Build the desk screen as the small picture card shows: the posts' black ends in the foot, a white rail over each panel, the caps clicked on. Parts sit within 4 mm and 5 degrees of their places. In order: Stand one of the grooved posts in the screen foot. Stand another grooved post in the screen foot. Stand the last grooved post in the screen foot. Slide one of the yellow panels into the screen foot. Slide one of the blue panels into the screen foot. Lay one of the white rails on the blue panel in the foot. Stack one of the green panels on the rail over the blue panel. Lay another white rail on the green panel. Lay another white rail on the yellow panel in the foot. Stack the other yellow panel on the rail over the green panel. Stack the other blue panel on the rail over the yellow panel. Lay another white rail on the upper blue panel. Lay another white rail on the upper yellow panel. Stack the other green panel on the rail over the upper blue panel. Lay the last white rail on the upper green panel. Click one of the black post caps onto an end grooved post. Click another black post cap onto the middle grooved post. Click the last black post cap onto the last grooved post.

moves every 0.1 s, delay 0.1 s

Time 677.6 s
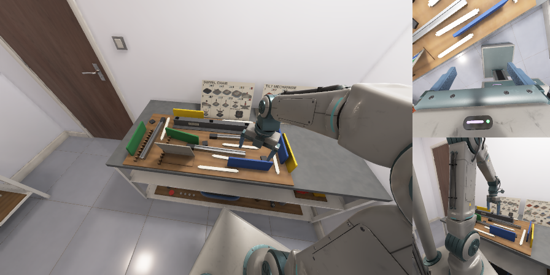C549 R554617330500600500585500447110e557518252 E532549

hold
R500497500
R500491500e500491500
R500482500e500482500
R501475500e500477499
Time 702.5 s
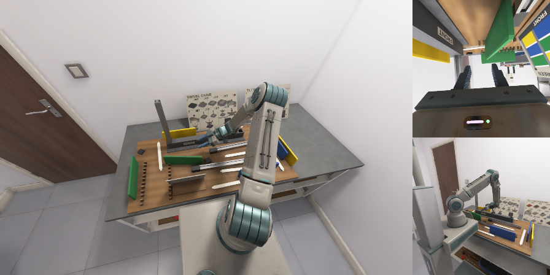C549 R495672378418555487516500401044e559563347 E489549

R541524466503499484500
R538527469503498484500
R534528473502498485500
R527526478501499488500
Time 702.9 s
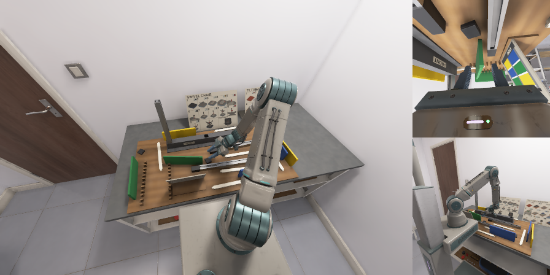C549 R511683366432572488517500401044e560559343 E489549

R520523484501499491500
R513517490501499494500
R507512495
R502506498500500498500
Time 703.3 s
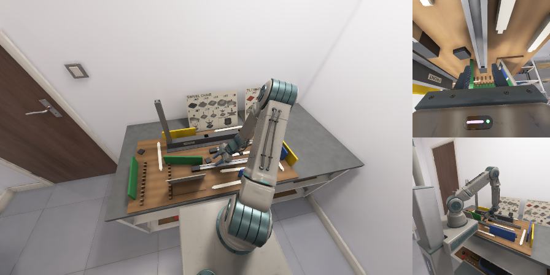C549 R517691361439578489518500402044e562561344 E489549

hold
hold
hold
R500505500
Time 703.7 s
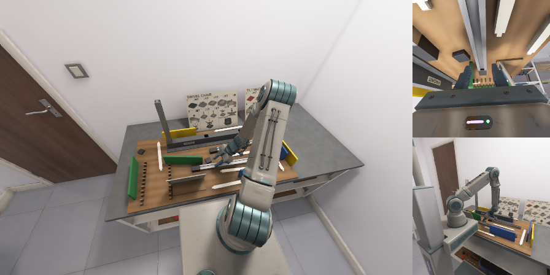C549 R517691361440579489518500402044e561561344 E489549

R500511500
R500520501
R501525501
R500525501
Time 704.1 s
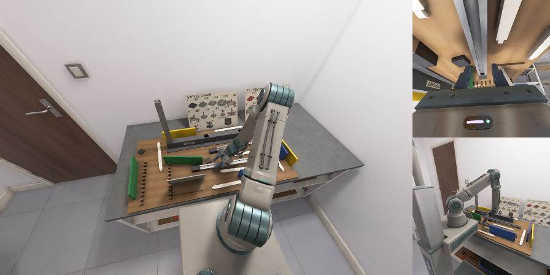C549 R518698361440579489518500402044e563567347 E489549

R500520500
R500514500
R500508500500500500500
R500504500
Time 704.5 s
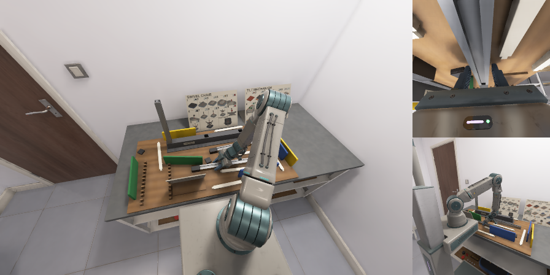C549 R518705361439579489518500402044e565574350 E489549

R500501500
hold
R500499500500500500460
R500500500500500500460
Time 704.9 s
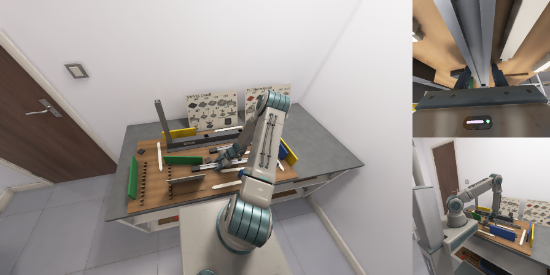C549 R518705361439579489518500402029e565574350 E489549

R500500500500500500471
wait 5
R500496500
R500491500
R501481499500499500500
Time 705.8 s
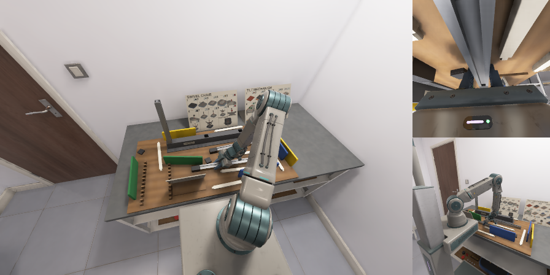C549 R518704361439579489518500402030e565572349 E489549

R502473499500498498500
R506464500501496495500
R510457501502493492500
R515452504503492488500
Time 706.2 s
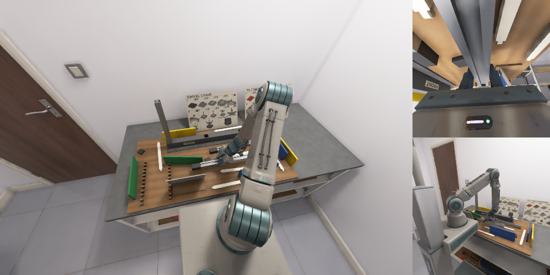C549 R520690361445582487523500403030e557558343 E489549

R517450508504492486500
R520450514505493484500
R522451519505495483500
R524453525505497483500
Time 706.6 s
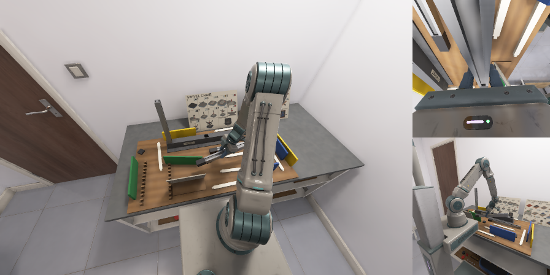C549 R528670366465593488532500405030e542539330 E489549

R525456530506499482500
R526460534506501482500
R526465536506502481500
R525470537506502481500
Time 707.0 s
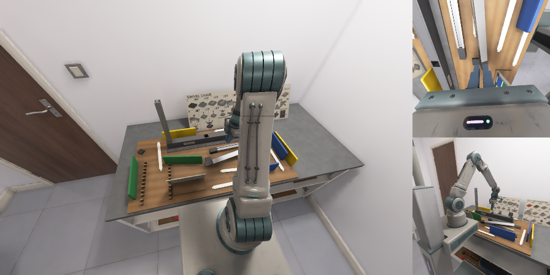C549 R538653379489599496532500405000e531533321 E489549

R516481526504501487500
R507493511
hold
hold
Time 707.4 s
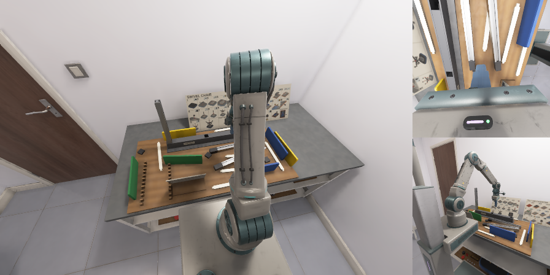C549 R542648386500600500531500405000e528533321 E489549

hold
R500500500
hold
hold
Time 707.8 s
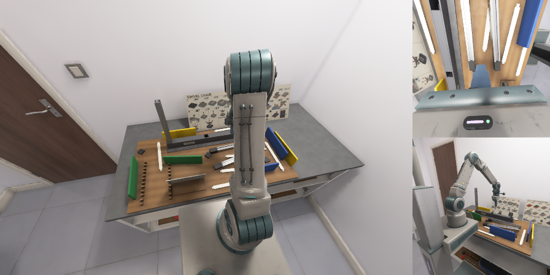C549 R542648386500600500531500405000e528533321 E489549

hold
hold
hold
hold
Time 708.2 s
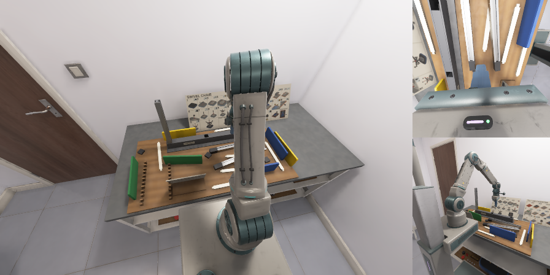C549 R542648386500600500531500405000e528533321 E489549

hold
hold
R500499500500500500540
R502495499500500500540
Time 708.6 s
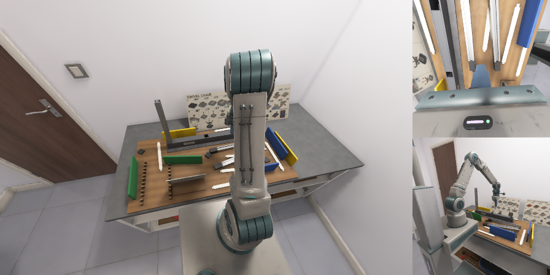C549 R542648386500600500531500405015e528533321 E489549

R505491498501499500539
R514489494503498500500
R523491490504497500500
R531500487506497500500
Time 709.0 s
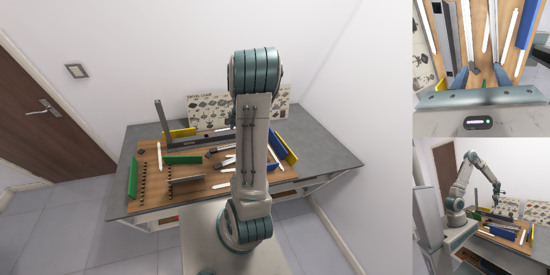C549 R547644383500600504533503406054e531530316 E489549

R533511486507497500500
R532522486507498501500
R529530488507498501500
R521534491505498501500
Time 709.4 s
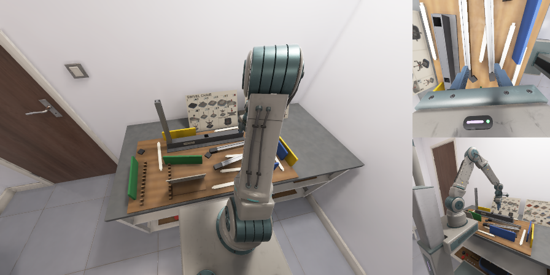C549 R560652378499599514536513408054e539529316 E489549

R512534495503499500500
R505537498
R501540500
R500539500
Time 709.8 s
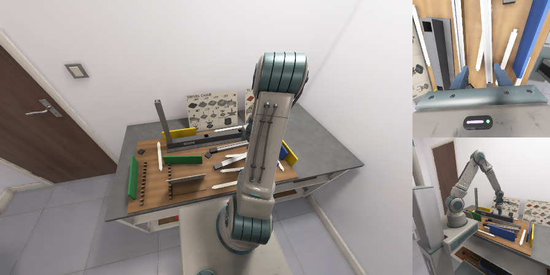C549 R564668377499599516537515408054e546536325 E489549

R500533500
R500524500
R500515500
hold
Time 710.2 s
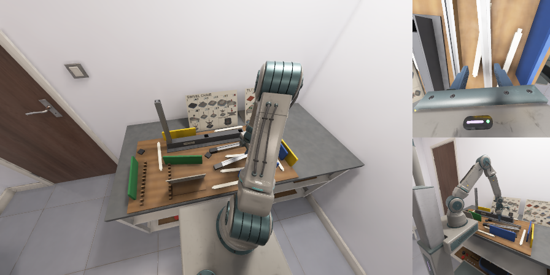C549 R564678377499599516537515408054e551542331 E489549

hold
hold
R500504499
R500510500
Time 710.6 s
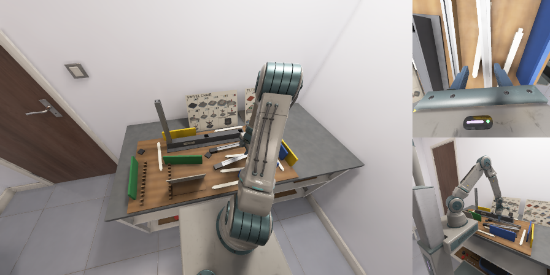C549 R564679377499599516537516408054e551543332 E489549

R500520500500499501500
R500527500
R501532500
R500533500
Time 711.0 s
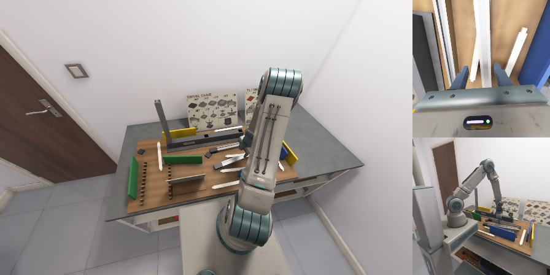C549 R564689377498599516538516409054e557550337 E489549

R500530500
R500526500
R500520500
R500516500
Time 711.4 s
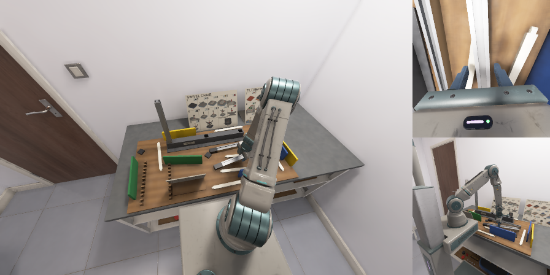C549 R564701377498599516538515409054e562559342 E489549

R500511500
R499507500
hold
hold
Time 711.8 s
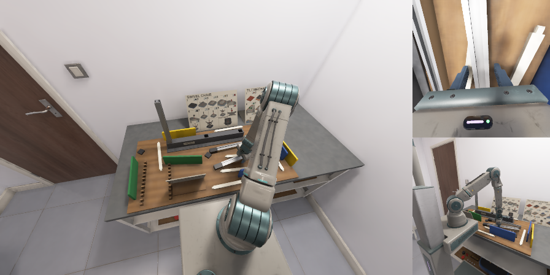C549 R564704377498599516538516409054e564562344 E489549

R501500500500500500460
R500500500500500500460
R500500500500500500460
R500500500500500500490
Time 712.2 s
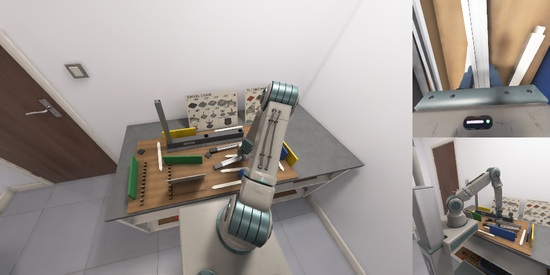C549 R564704377498599516538516409030e564562344 E489549

R500500500500500500490
R500500500500500500490
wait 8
R499496499
R499491499
R500481500
R500472500
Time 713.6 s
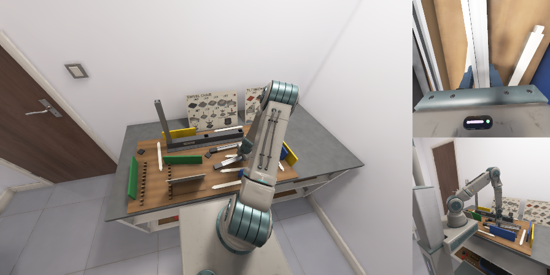C549 R564702377498599516538516409030e562559342 E489549

R500460500
R500452500
R500448500
R500449500
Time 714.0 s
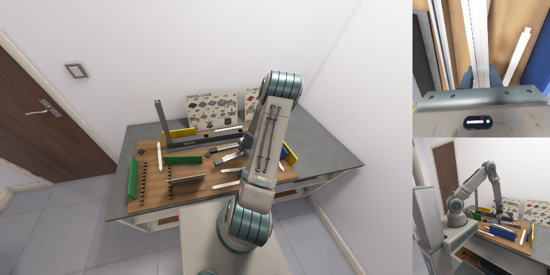C549 R564685377498599516538516409030e554545333 E489549

R501455501
R501460502500501499500
R502461508500501497500
R503457515500502494500
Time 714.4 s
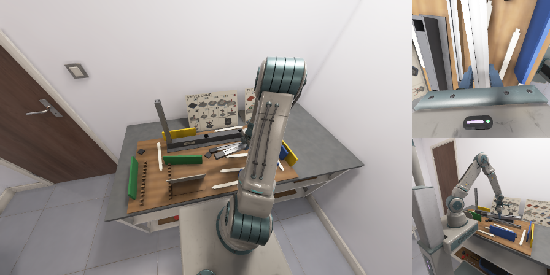C549 R564667378499599516537516409030e544535323 E489549

R505454523500503490500
R506454529501504486500
R507457535502504484500
R507462539503504482500
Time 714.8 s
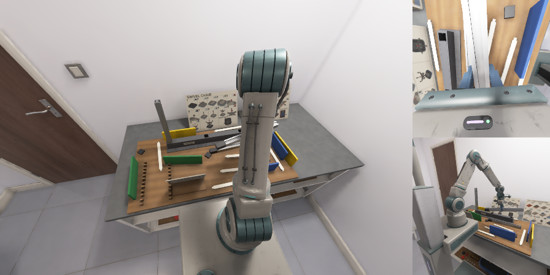C549 R566648387514598517535511407030e529532319 E489549

R507469541504505481500
R506475541504505481500
R505480539504505481500
R505484538504505481500
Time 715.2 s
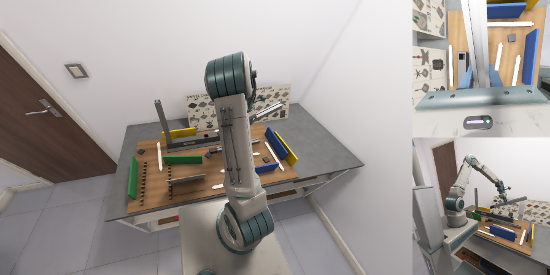C549 R568636404540590520530507405030e512539325 E489549

R504489534504505481500
R503492531503504481500
R503494526503503481500
R504496522503503481500
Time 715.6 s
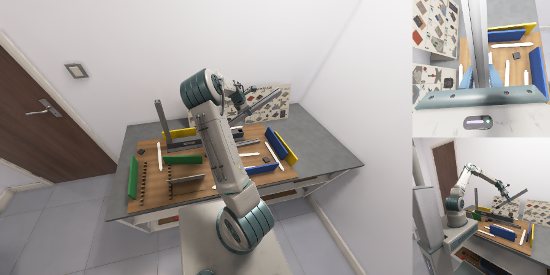C549 R570632417564575520525505403030e497555334 E489549

R503498518504502481500
R503498516504502481500
R502499514503502481500
R503500512503502481500
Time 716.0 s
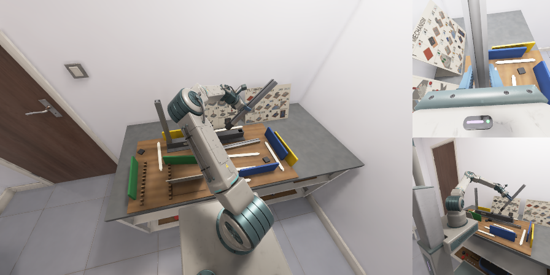C549 R571631425582553521522504403030e485574339 E489549

R502502510503501481500
R502501509503500481500
R501502508503500481500
R502503506503501482500e492547504
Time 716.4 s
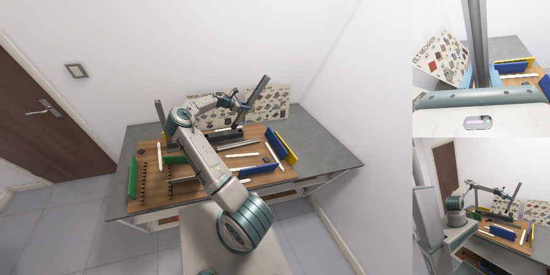C549 R572631429593528522522503402030e478595342 E489549

R501504505502501483500
R501504504502500486500
R500505503502500489500
R500506502501500492500
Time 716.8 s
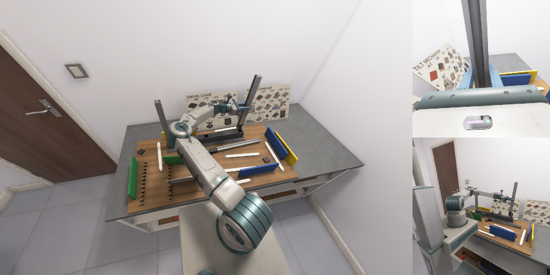C549 R572633431597506522522502402030e477611343 E489549

R501507501
R501507500500500498500
R500504499
R500502499
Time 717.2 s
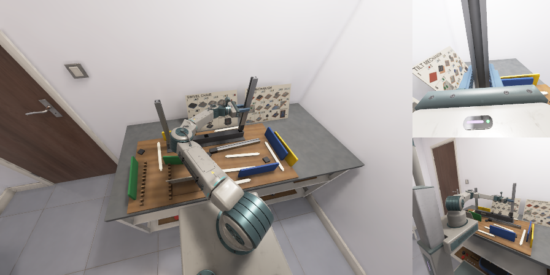C549 R572636432598500521521501402030e477616343 E489549

hold
hold
hold
R500502501
R501504501
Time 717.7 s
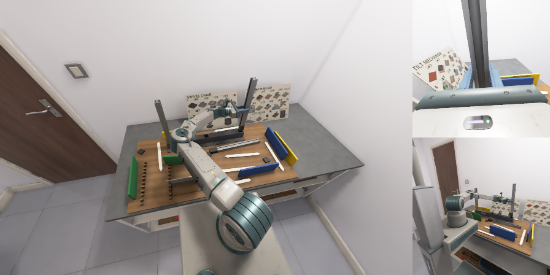C549 R572637432598500521521501402030e477616343 E489549

R501506501
R500506500
R500507499
R500507499
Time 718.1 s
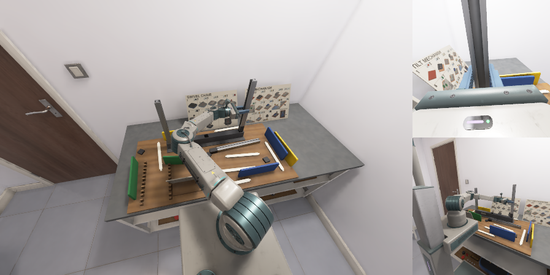C549 R572639432598500521521501402030e478618344 E489549

R500505500
hold
hold
hold
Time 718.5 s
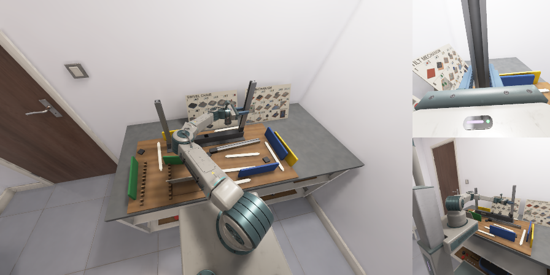C549 R572641432598500521521501402030e478619344 E489549

R500502500501500500500
R500506499
R500512499
R500517500
R500520500
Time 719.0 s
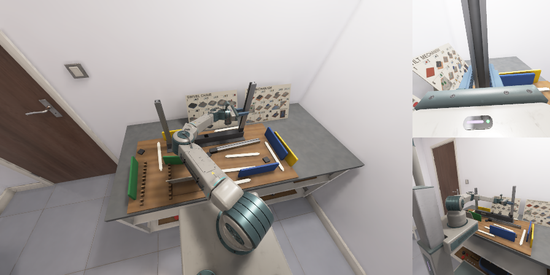C549 R572644432598500521521502402030e479622344 E489549

R501521500
R500518500
R500514500
R500509500
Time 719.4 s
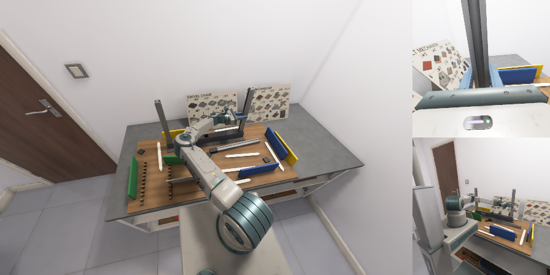C549 R572653432598500521521501402030e480627344 E489549

R500505500501500501500
R500503500
hold
hold
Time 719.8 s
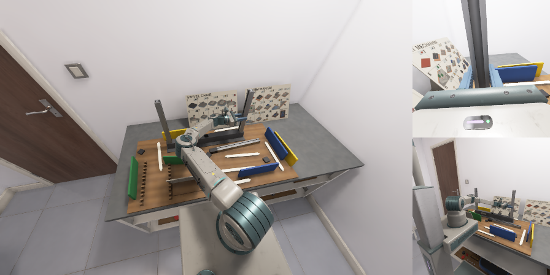C549 R572654432598500521521502402030e481628344 E489549

R500502500500500500516
hold
hold
hold
